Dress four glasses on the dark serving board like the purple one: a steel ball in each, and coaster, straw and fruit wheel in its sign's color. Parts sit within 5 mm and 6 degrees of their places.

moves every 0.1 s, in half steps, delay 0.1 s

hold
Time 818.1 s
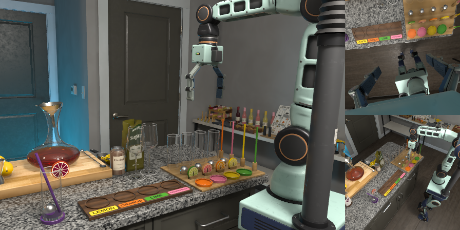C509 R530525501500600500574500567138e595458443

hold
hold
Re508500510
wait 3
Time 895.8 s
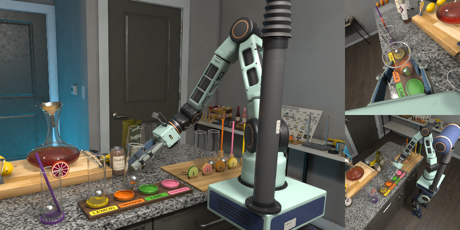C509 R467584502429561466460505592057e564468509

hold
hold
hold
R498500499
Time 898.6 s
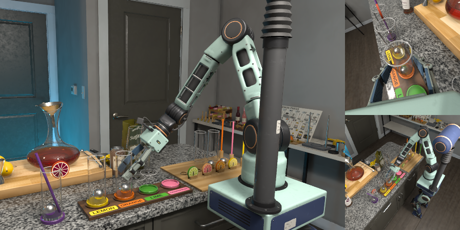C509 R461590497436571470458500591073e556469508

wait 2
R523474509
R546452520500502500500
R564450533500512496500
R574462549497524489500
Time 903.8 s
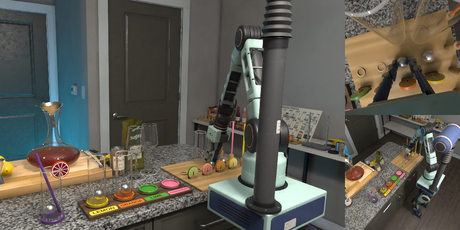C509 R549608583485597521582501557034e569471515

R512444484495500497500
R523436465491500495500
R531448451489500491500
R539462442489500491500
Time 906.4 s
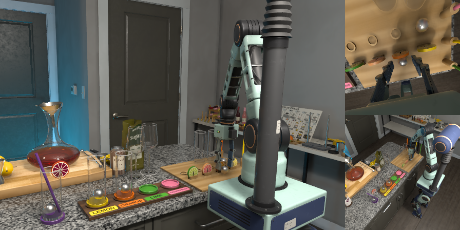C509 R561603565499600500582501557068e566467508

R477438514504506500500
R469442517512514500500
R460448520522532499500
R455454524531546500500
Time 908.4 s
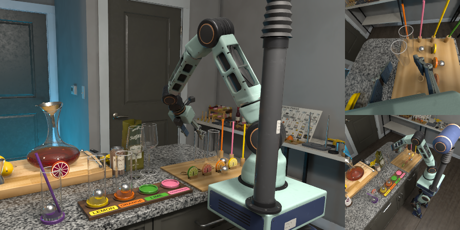C509 R527576588540571557582500442073e535469491

R526544539
R533560550
R536562549
R530550539
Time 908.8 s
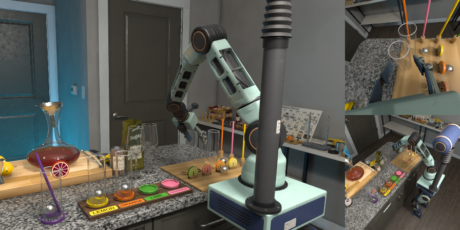C509 R532586597541571557581500442073e530474497

R519532527
R509516512
hold
hold
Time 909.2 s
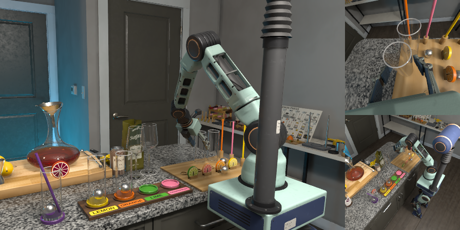C509 R536593602540572557582500442073e526479503

hold
R500500500501500498460
R500500500501500498460
R500500500500500500460
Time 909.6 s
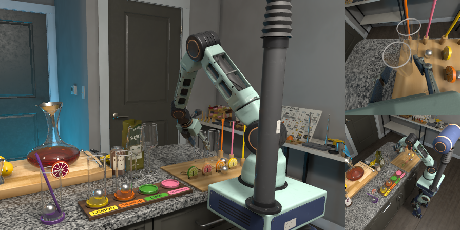C509 R536592602541571557582500442069e526479503

R500498500500500500460
R499500502500500500490
R499500502500500500490
R500500500500500500490
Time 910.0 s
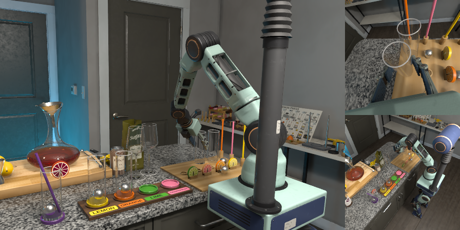C509 R536592602541571557582500442058e526479503

hold
hold
hold
hold
R497482493490494501500
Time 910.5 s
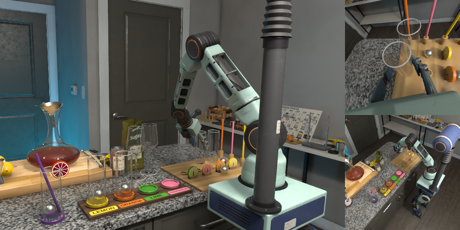C509 R536592602541571557582500442058e526479503

R495462485478488501500
R501450475462480501500
R505448464448474501500
R514456453442468503500
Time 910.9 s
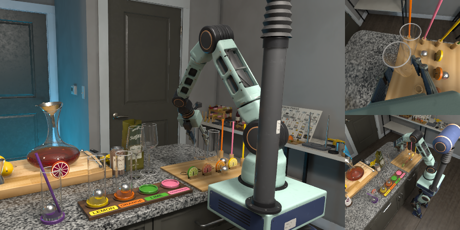C509 R535585598535582546587489453058e537473503

R525470443441466502500
R532486438441466502500
R536500440441468502500
R540508440441468502500
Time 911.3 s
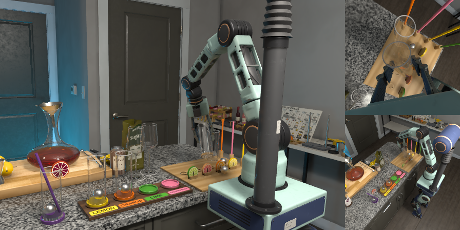C509 R541580586527595514596476484058e552468505

R541514443441468502500
R543518444439468501500
R544520445440468499500
R544522445442468500500
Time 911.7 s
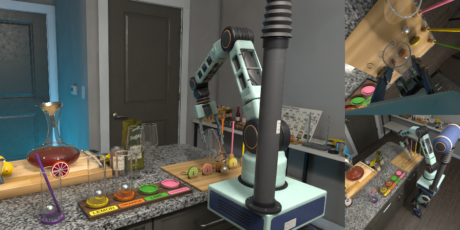C509 R550583574527594478596476518058e557473515

R544520445442468500500
R543520447441468502500e510550562
R542520448443470501500e508550556
R545520448456478499500
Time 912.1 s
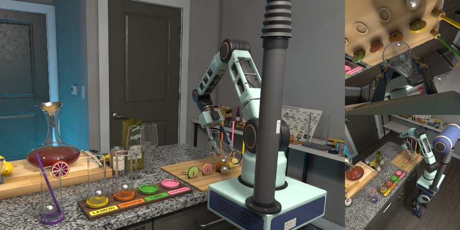C509 R560587562536578448587491548058e558482528

R542520448472484500500
R540524452487492499500
R538532455496498500500
R533544464
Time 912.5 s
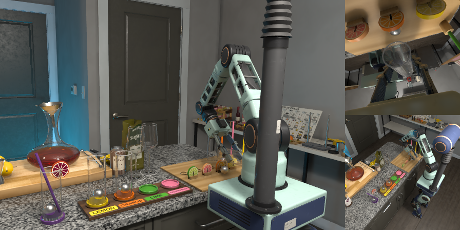C509 R569592551542567439582501557058e560486532

R524550475
R511548490
R500540500
R498522503
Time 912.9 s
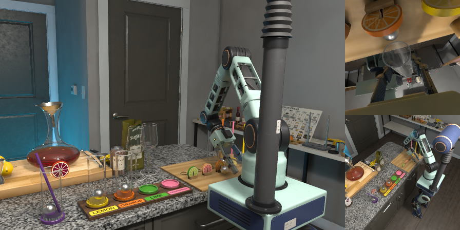C509 R574603547542567438582501557058e561488534

R499506502
hold
hold
R492510509
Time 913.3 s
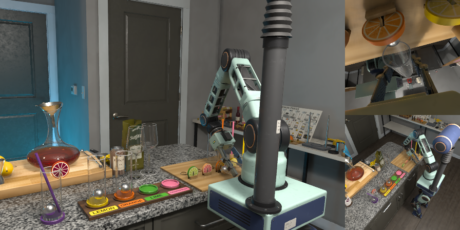C509 R574605547542567439582501557058e561490536

R486518520
R485514521
R489504519
R489500519
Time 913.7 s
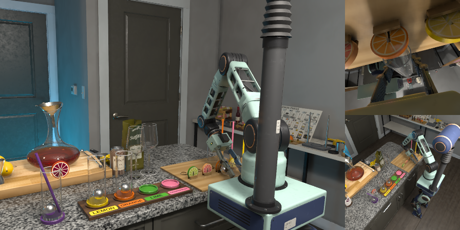C509 R571607551542566438582501557058e559494538

R487498518
R486498520
R488498516
R494500510
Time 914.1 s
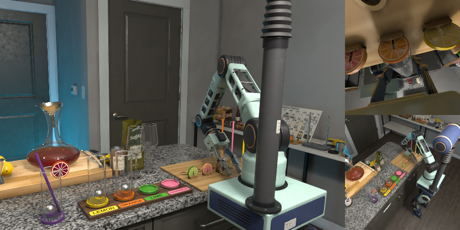C509 R568607555542567439582501557058e558496540

hold
hold
hold
hold
